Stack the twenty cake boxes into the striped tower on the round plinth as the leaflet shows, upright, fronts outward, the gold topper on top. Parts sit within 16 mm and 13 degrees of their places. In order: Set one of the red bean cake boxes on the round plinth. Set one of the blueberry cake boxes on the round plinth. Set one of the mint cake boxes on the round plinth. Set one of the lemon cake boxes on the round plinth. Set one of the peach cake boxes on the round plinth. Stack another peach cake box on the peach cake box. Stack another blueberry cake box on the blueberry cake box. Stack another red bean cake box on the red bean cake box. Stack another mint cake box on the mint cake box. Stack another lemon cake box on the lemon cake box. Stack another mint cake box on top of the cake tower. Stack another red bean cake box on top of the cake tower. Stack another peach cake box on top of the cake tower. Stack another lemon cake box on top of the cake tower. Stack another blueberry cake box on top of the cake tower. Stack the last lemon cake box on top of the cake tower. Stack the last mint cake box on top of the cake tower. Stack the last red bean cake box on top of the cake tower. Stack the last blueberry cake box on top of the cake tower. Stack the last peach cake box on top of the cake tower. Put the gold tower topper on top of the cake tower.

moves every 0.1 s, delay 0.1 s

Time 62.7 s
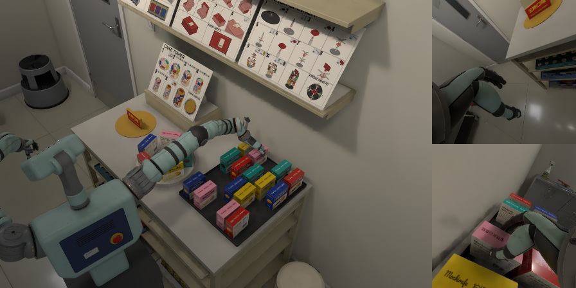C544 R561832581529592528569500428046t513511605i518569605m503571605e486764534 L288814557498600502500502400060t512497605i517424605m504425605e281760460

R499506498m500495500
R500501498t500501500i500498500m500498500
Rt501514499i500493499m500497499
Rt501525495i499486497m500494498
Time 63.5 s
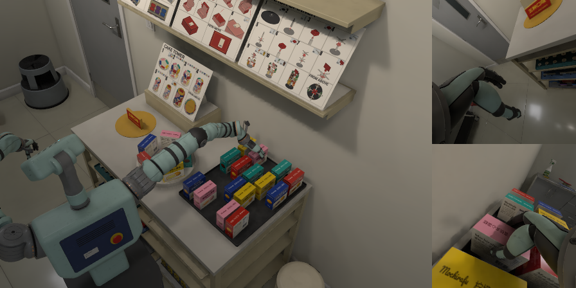C544 R561835581529592528569500428039t513513604i517565605m503565605e486765535 L288814557498600502500502400060t512497605i517424605m504425605e281760460

R499476498t501520496i500486498m500492499
R499462498t501516497i500489498m500494499
R499449498t501512498i500491499m500495499
R499442498t501509499i500493499m500496499
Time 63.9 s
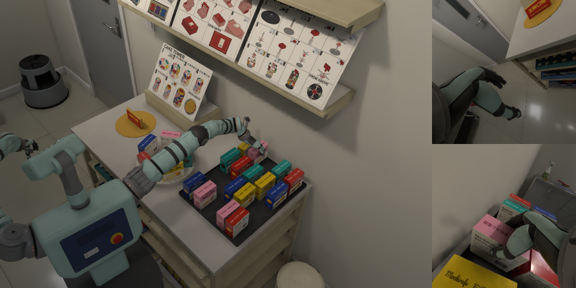C544 R561823581529592528569500428040t513512605i518565605m503565605e488756530 L288814557498600502500502400060t512497605i517424605m504425605e281760460

R495447499500497500500t501509499i500494499
R487456500500492500500i500493499
R473466503500483500500t501513498i499491498
R459474506501474500500t501516498i499490498m500495499
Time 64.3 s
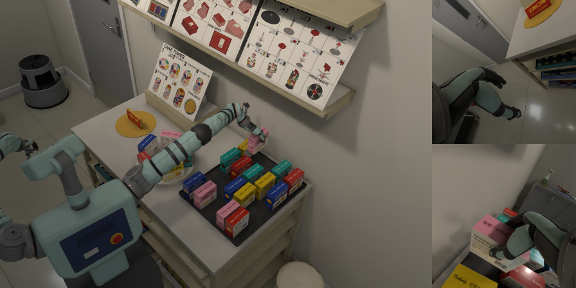C544 R557802582527592530575500434041t513511605i518565605m503565605e493746517 L288814557498600502500502400060t512497605i517424605m504425605e281760460

R447483508501467500500t501517498i499489499
R440491509500462501500t501518497i500489498m500494499
R438496510500461501500
R438499511500460501500t501516498
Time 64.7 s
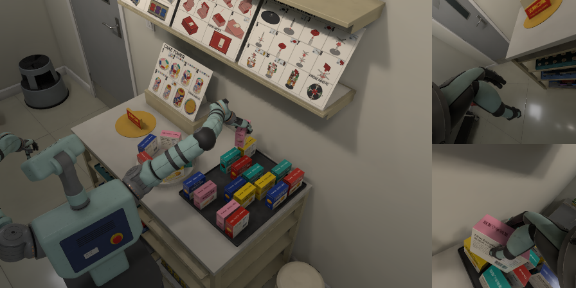C544 R537796585512591539596499472041t513512605i517564605m503565605e495738503 L288814557498600502500502400060t512497605i517424605m504425605e281760460

R439500510500460501500m501495499e507504478
R439499510500461502500t501515498i500490499e508509484
R438499511500460502500e507510491
R437499511500460501500e505511498
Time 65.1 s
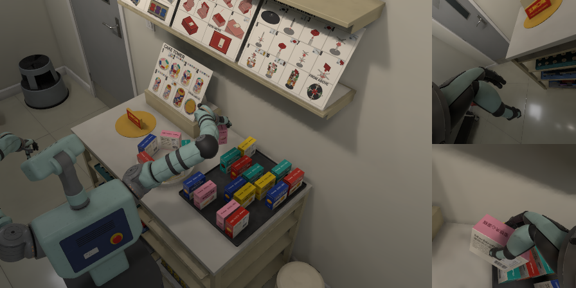C544 R506796591486592538593499537041t513511605i518564605m504565605e499740492 L288814557498600502500502400060t512497605i517424605m504425605e281760460

R437499511500460501500t501515498i499491498e505512505
R437499512500460501500t501514498m500496499e504513512
R437498512500460501500t501513498i499492498e503513519
R437499512500461501500e501515526
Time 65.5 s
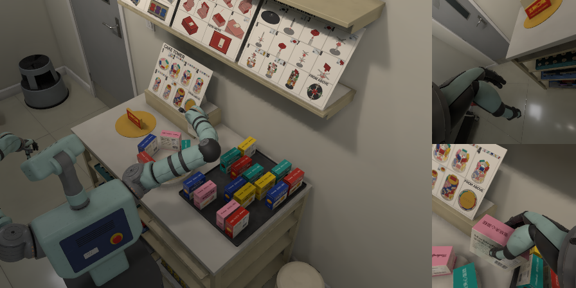C544 R478796596467592523556499583041t513511605i518564605m504565605e500745496 L288814557498600502500502400060t512497605i517424605m504425605e281760460

R437498512500461501500t501514498i500491499e498515533
R438498512500461501500t501516498i500490499m500495499e493514539
R441498511500464501500t501517497i500489498e489511541
R447498510500468501500
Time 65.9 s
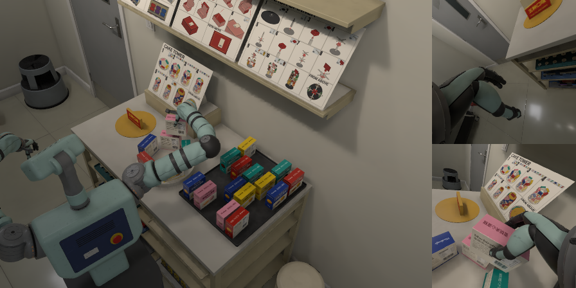C544 R451796600461592500501500600041t513511605i518564606m504565605e498751511 L288814557498600502500502400060t512497605i517424605m504425605e281760460

R456498508500473501500t501516498i500490498
R465498505500479501500
R475498503500485501500
R483498502501490501500t501515498i499491499
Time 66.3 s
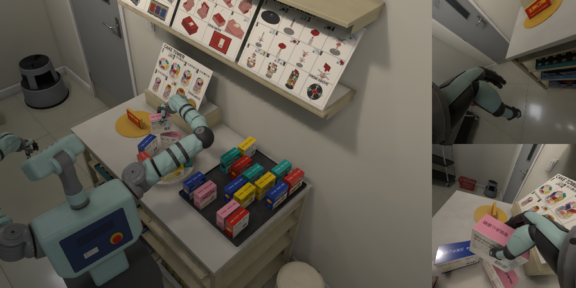C544 R434796603463592485465501594041t513511605i518564605m504565605e491751523 L288814557498600502500502400060t512497605i517424605m504425605e281760460

R492497500501495501500
hold
R500498498t501514498
hold
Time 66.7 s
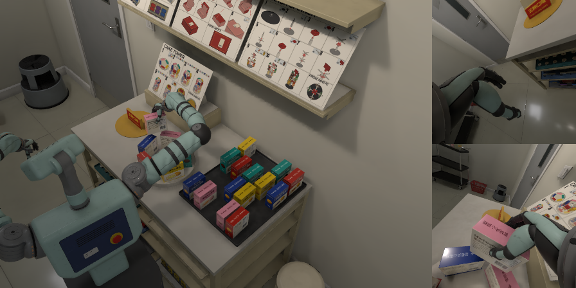C544 R430796604463591483458500591041t513511605i517564606m504565605e490751525 L288814557498600502500502400060t512497605i517424605m504425605e281760460

R500499498t501513499m500496499
R500502498501501499500i500492499
R500506497
R500509496501501499500t501513498
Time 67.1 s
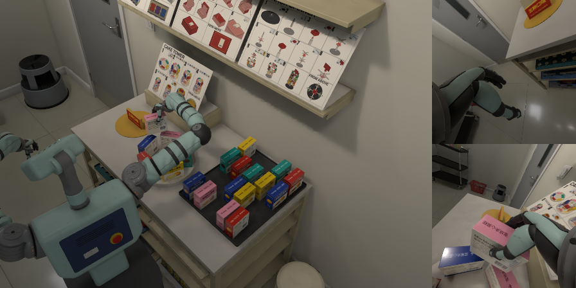C544 R431798604463592484459499591041t513511605i518564606m504565605e491751524 L288814557498600502500502400060t512497605i517424605m504425605e281760460

R500511497
R500510498
R500507498
R500503498
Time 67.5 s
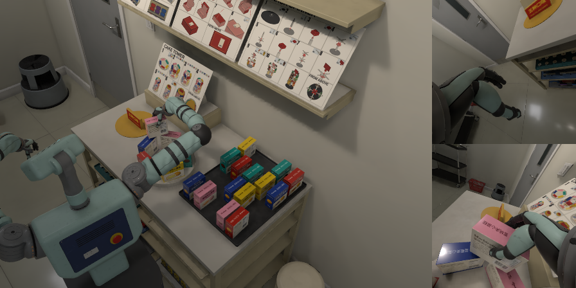C544 R431803603464592485460499592041t513511605i518564606m504565605e491751524 L288814557498600502500502400060t512497605i517424605m504425605e281760460

R499501499t501509499i500494499m500497499
Rt500503500i500498500m500499500
R500499498t500499500i500501500m500501500
Rt500499500i500502500m500502500
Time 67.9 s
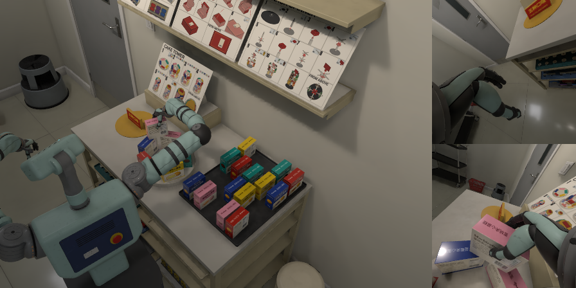C544 R431804603464592485460499592044t513510605i518566606m503566605e490751525 L288814557498600502500502400060t512497605i517424605m504425605e281760460

Rt500498500i500502500m500502500
Rt500498500i500502500m500503500
Rt500494500i500507500m500506500
Rt500493500i500509500m500508500
R500497499t500495500
R500495498t500498500
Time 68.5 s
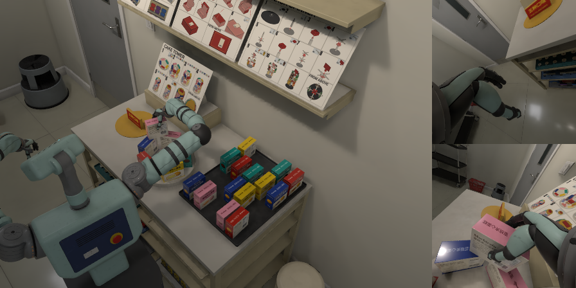C544 R431805603464592485460499592057t513504605i518574606m503573605e490751525 L288814557498600502500502400060t512497605i517424605m504425605e281760460

R499487498
R500477498
R500473499
R499474498
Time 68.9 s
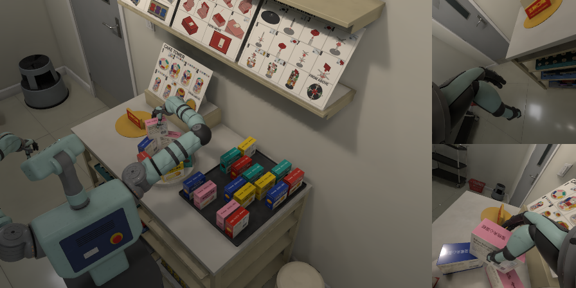C544 R431800603464592485460499592061t513503605i518576606m503575605e491751524 L288814557498600502500502400060t512497605i517424605m504425605e281760460

R499480498
R500486499
R500491499
hold
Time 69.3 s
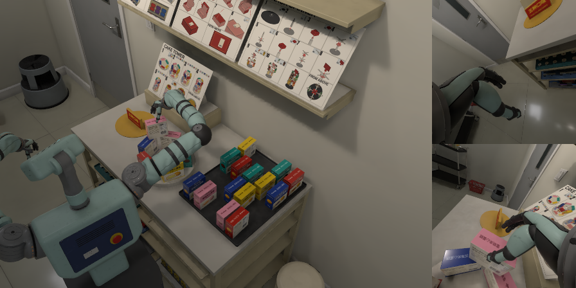C544 R431791603464592485460499592061t513503605i518576606m503575605e491751523 L288814557498600502500502400060t512497605i517424605m504425605e281760460

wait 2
Rt500498500i500503499m500501500
Rt500489499i500513496m500509498
Rt500477493i500524491m500521494
Rt499472488i500525489m500529489
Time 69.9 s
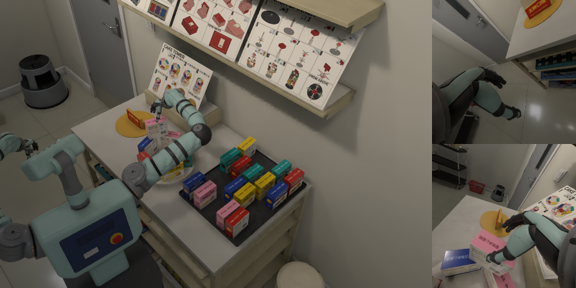C544 R431791603464592485460499592072t513497604i518583604m503580605e491751523 L288814557498600502500502400060t512497605i517424605m504425605e281760460

Rt498477486i500522487m500527487
Rt500487490i500513491
hold
Rt501498497
